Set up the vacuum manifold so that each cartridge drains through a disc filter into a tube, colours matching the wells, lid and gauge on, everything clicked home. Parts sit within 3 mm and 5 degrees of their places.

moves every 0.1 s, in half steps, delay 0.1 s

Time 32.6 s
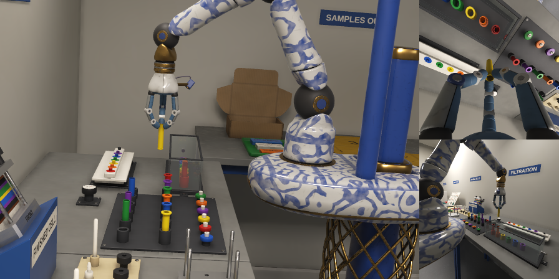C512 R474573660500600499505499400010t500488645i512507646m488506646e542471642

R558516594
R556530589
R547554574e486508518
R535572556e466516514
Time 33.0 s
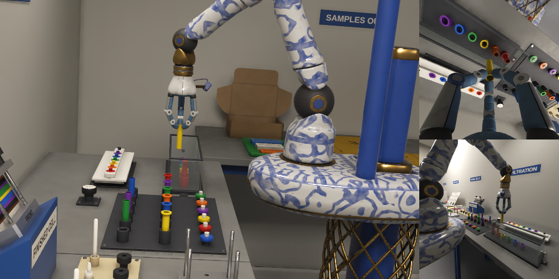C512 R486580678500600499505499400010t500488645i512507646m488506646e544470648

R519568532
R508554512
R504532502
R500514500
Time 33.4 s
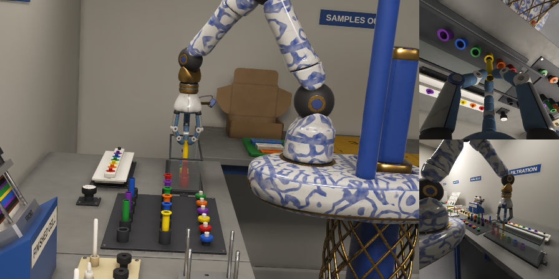C512 R488592683500600500505500400010t500488645i512507646m488506646e537474650

R500504500
R500502500
hold
hold
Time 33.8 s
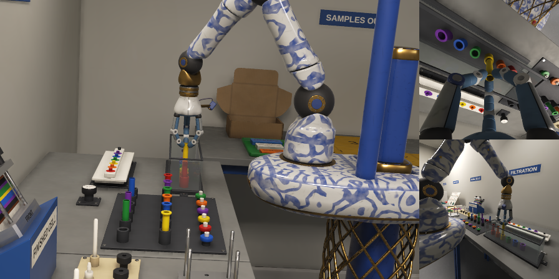C512 R488592683500600500505500400010t500488645i512507646m488506646e537474650

hold
R498502499
R496504498
R496508498
R498510499
R500514500i486491492m515491491
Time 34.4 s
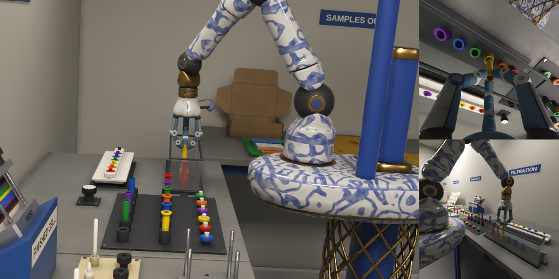C512 R488594682500600500505500400010t500488645i512507646m488506646e535475650

R502518501
R502524501
R501526503
R501524503
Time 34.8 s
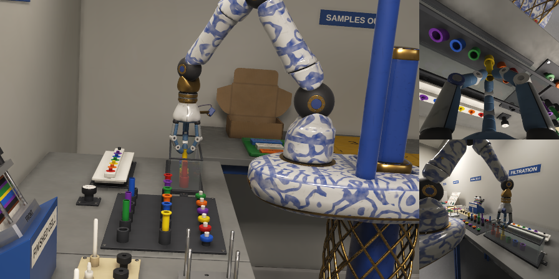C512 R488599683500600500505500400010t500488645i513507646m489506646e532477651

R499520502
R500514500
R500508500
hold
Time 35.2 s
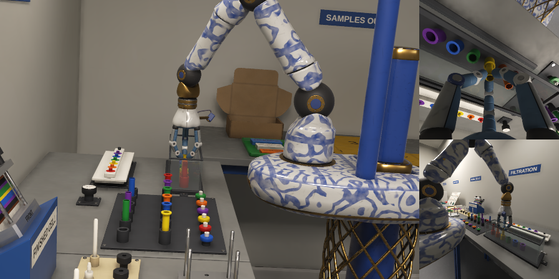C512 R488602683500600500505500400010t500488645i513507646m489506646e530478652

hold
Rt500508496i489494494m512493493
Rt500503499i496498498m504498498
Rt500499500i501500500m499500500
Rt500499500i501501500m499501500
Rt500498500i501501500m499501500
Rt500498500i502501500m498501500
Rt500496500i503502500m497502500
Rm497502500
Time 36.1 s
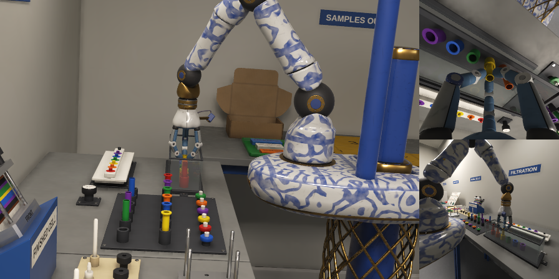C512 R488602683500600500505500400017t500484646i516508646m486508646e530478652

Ri501501500m497502500
Rt500499500m497502500
Rm496501501
Rm496501501
hold
Rm495501501
Rm495502501
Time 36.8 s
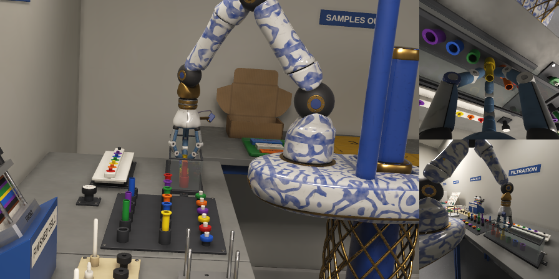C512 R488602683500600500505500400021t500481646i517510646m485509645e530478652

Rt500498500i501501500m493503501
R498494499t500497500i502501500m492503502
R498486499m492504502
R498472499m492503502
R497460497t500498501i502501501m492503502
R493450480
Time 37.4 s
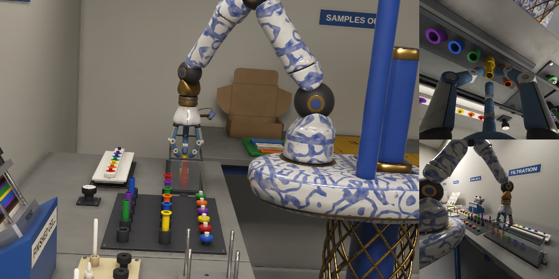C512 R488597683500600500505500400030t500479646i519510646m477513647e534475651

R489448459m501499500
R482460429t500499500m504498499
R476478407m505498499e515492459
R473494398500500500500e503498456
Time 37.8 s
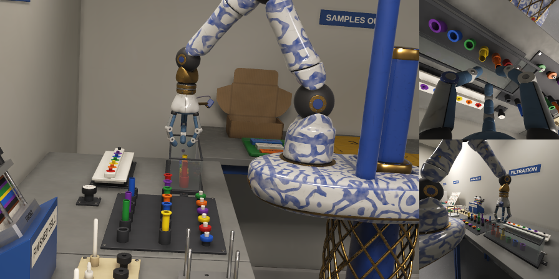C512 R485588669500600500505500400031t500477647i520511647m478512647e540472644

R472502395
R472506395
R474506396
R474506396
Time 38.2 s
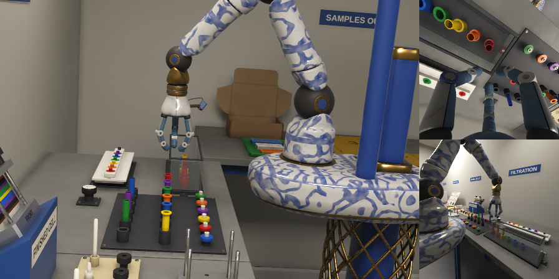C512 R480589649500600501505500400030t500477647i520511647m480512647e538473636

R474504396
R474506396
R472506395
R472506397e486522451
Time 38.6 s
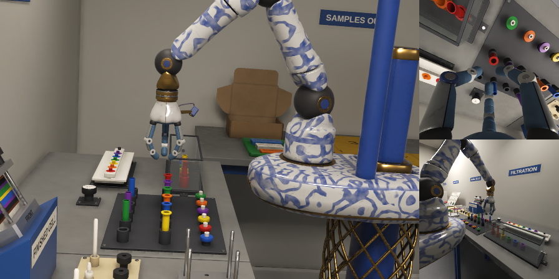C512 R474590626500600500505500400030t500477647i520511647m480512647e535476627

R474506396
R474504396
R473504398
R472506395
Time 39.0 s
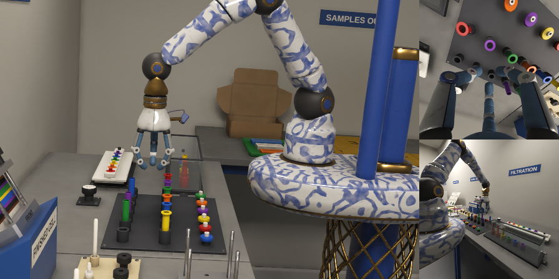C512 R468591604500600500505500400030t500477647i520511647m480512647e532482616

R472506395
R473508398499500502500
R475510400
R478522408e482552449
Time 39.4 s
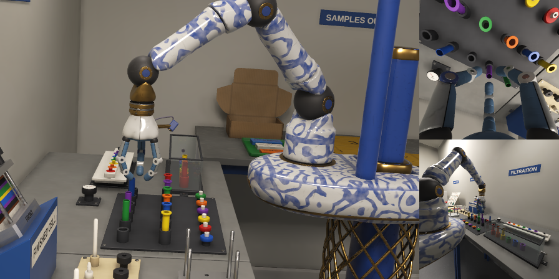C512 R463593581500600501505501400030t500477647i520511647m480512647e527492606

R481534422
R487542453
R494540482
R498528499
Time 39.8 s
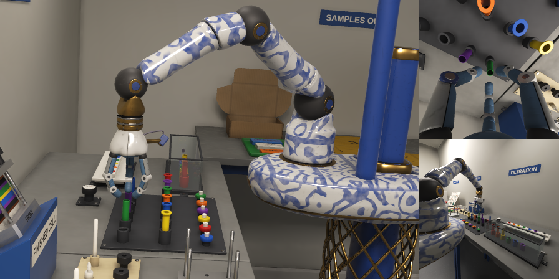C512 R459601567500600501505501400030t500477647i520511647m480512647e523501599

R499514502
R502506501
hold
hold
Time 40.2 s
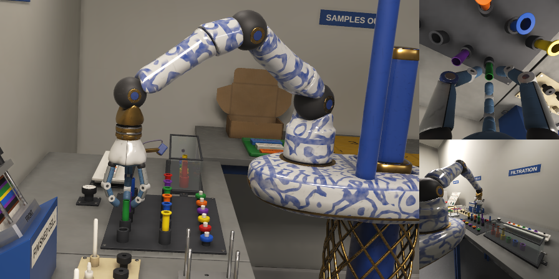C512 R460603567500600500505500400030t500477647i520511647m480512647e523502599

hold
R499500502
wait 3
Rt500506500i495497500m505497500
Rt500511500m509495500
R499500502t500505500i495497500m505497500
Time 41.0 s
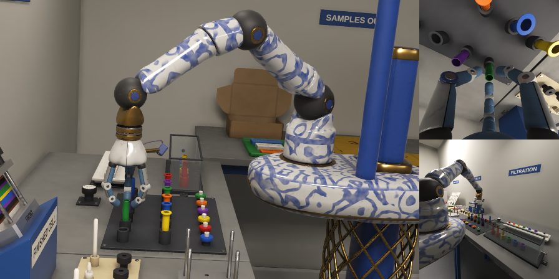C512 R459603568500600500505500400025t500480647i518510647m482510647e523502599

Rt500505500i495497500m505497500
Rt500503499i496498498m504498498
Rt500507497i491495495m509495495
Rt500502499i496498498m503498498
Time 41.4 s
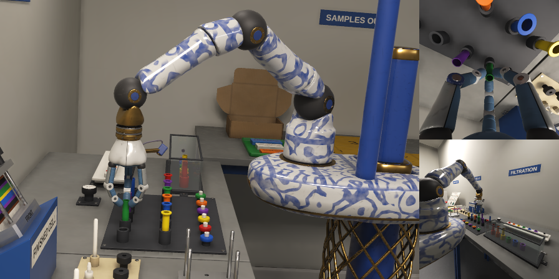C512 R459603568500600500505500400013t500486647i513507647m487507647e523502599

Rt500507497i491495496m508495496
Rt500511494i486492492m514492492
Rt500513494i484491491m516491491
hold
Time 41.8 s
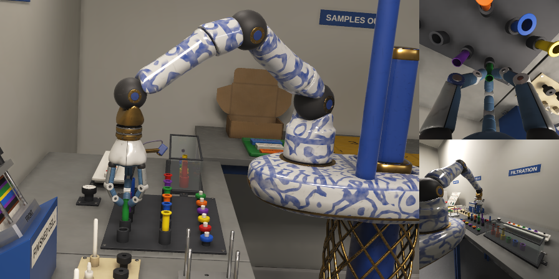C512 R459603568500600500505500400010t500487646i512507646m488506646e523502599

Rt500512494i484491491
R500496500
R500480500
R500460500
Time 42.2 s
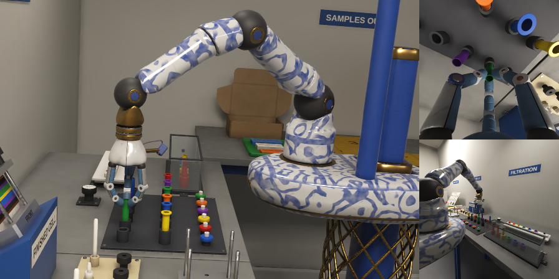C512 R459603568500600500505500400010t500488646i512507646m488506646e523501599

R500434500
R502416505
R507418529
R511430557
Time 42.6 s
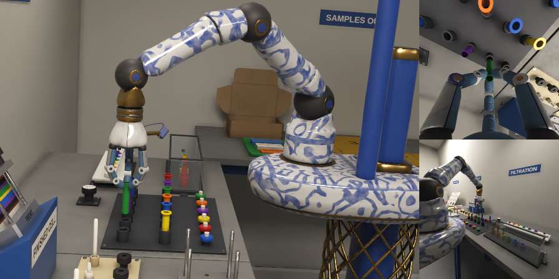C512 R460588569499600500505500400010t500488646i512507646m488506646e528493603

R516450581
R521466595e531450545
R524480603e529456545
R526488604e526460546
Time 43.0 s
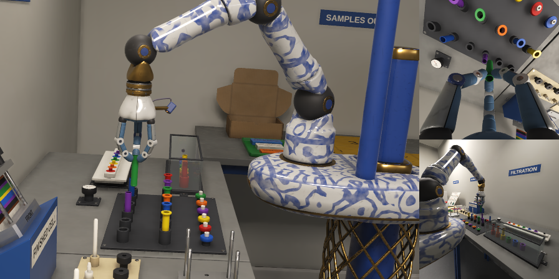C512 R464578590499600499505499400010t500488646i512507646m488506646e534482614

R525492606
R523492605
R523492605
R526494604
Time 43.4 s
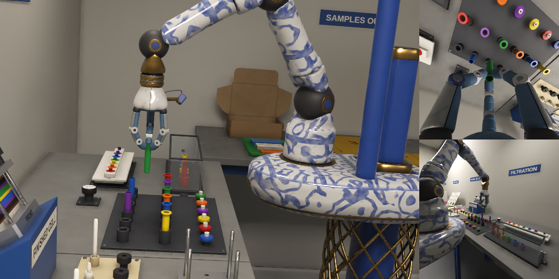C512 R469576612499600499505500400010t500488646i512507646m488506646e539475624

R526494604
R524492603
R523492605
R523492605
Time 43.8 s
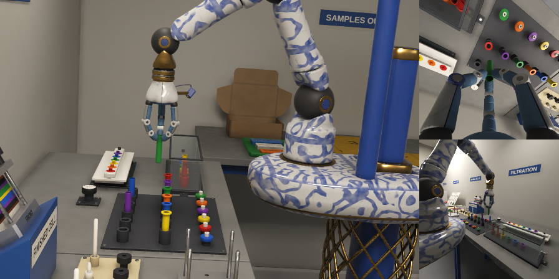C512 R474575632499600500505500400010t500488646i512507646m488506646e544471634

R525492606
R524494603e509494525
R524496603e504498521
R524498603
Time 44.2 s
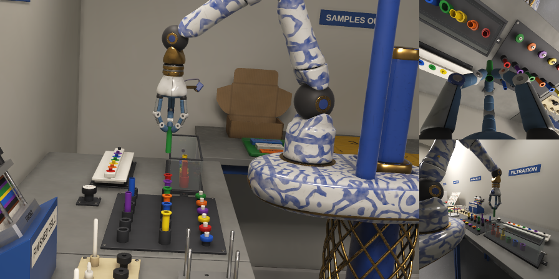C512 R479574654499600500505500400010t500488646i512507646m488506646e546469640

R525502606
R523508605
R523518601
R523532596501500498500
